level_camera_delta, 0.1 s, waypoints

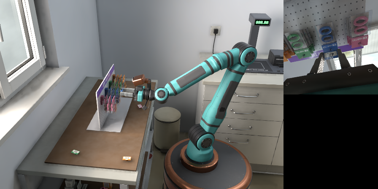R -118 754 1432, -99 -5 15, -15 0 -99, 39. Camera 1768, -1 48 88, 100 1 0

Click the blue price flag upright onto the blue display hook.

R489501502500499498462
